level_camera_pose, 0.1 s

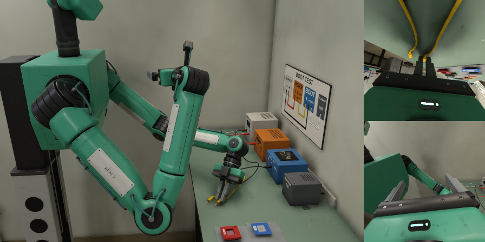R -51 211 1037, -37 7 93, 93 1 37, 110. L 131 688 1028, -37 76 -53, 81 -2 -58, 9. Base. Camera 1530, -1 34 94, 100 2 0
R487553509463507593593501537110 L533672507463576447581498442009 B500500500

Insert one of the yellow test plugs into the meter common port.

L534666509468576443586498450000
